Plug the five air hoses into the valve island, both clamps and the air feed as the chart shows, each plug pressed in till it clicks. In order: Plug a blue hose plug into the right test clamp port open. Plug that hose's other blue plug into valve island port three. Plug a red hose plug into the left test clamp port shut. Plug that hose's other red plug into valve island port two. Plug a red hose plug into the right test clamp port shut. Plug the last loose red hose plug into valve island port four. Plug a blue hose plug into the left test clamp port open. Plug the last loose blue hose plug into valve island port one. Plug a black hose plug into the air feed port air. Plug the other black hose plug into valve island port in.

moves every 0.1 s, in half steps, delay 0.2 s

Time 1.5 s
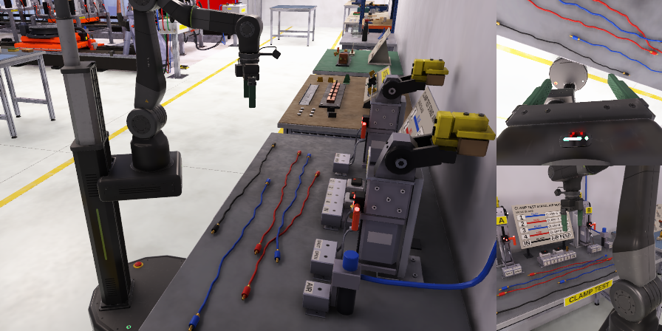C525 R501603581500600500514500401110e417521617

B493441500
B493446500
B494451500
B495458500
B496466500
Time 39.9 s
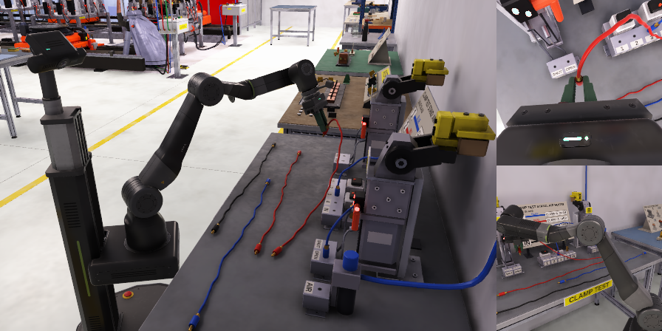C525 R572640617541588476450500413014e462595599

R563534531492472477500
R569548530494476481500
R563554527497480481500
R545554519498486488500
R525548512498492492500
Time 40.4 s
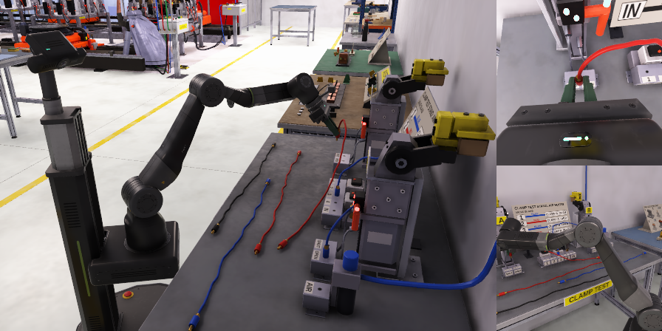C525 R587648625563575482474500404014e465598601

R511538503500496496500
R502524499
R499512498
R499504498
hold
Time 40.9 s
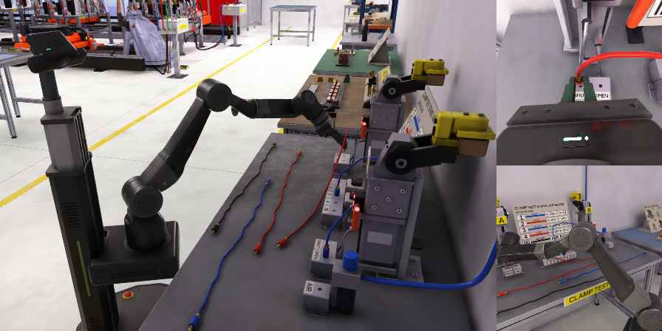C525 R594660628570570487481500402014e469602603

hold
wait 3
R497508499499500498500
R497518499500500496500
R497520499
R499516498
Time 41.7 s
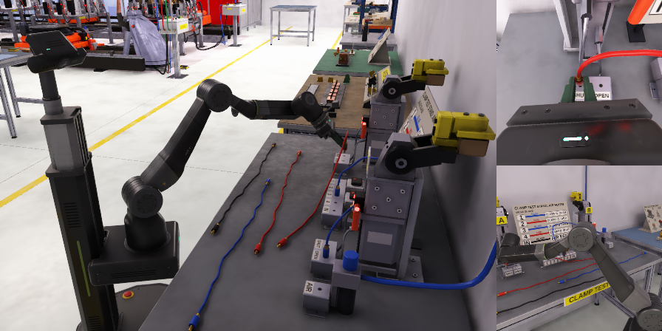C525 R594661628570570486481500402014e470602603

R499516498
R499520498
R499524498500500504500
R499526498
R499532498501500506500
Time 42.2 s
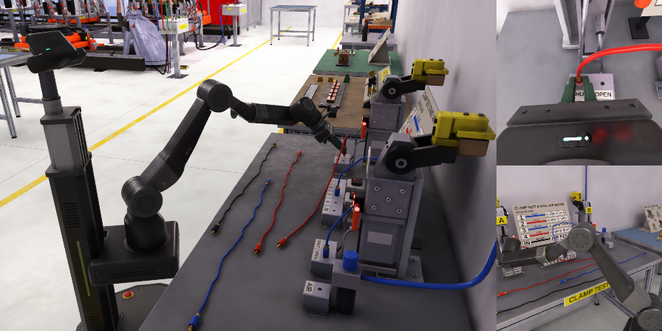C525 R594666628571569486481500402014e470603603

R499536498500500509500
R501532497
R499526498
R499516498500500504500
R499506498499500503500
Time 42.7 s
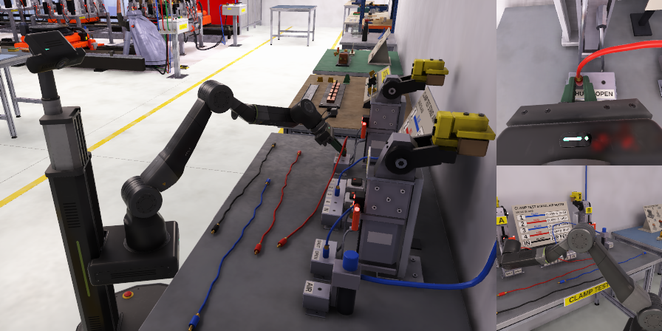C525 R594667628571569487481500402014e471603603

R499500498500500500500
R497496499
R497494499499500498500
hold
hold
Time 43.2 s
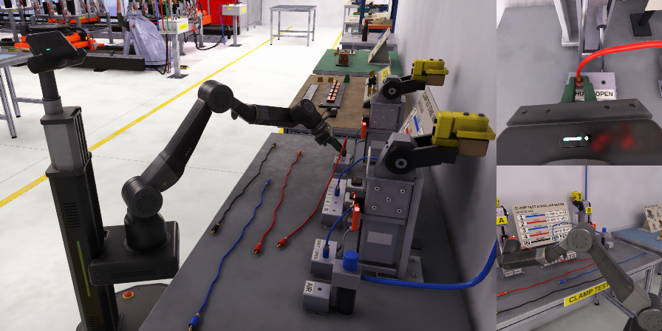C525 R594667628571569486481500402014e471603603

R499494498500500500513
hold
hold
hold
hold
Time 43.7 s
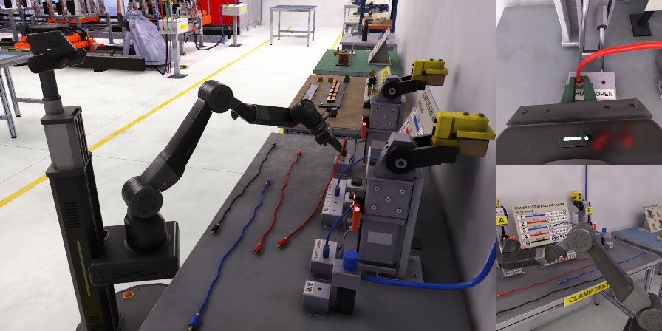C525 R594667628571570486481500402014e471603603

hold
R497502499
hold
hold
hold
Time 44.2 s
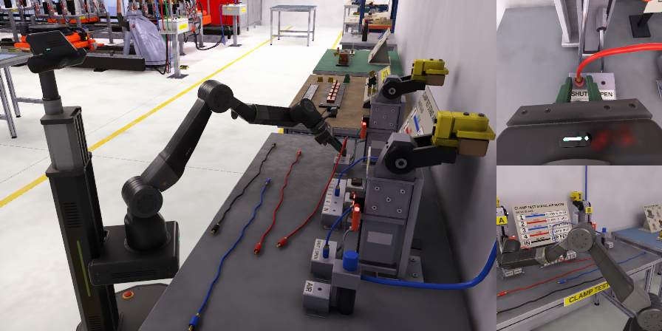C525 R594667628571569486481500402027e471603603

hold
hold
R498498496
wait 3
R480480502503500505500
R458460503504500511513
R439444493504496520500
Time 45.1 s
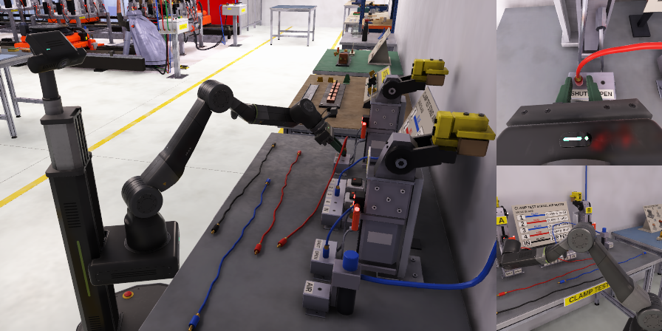C525 R594667628571569486481500402027e470603603

R430444477504492528500
R437458448503486530500
R448478422503480530500
R456490408503478530500
R459492404501478531500
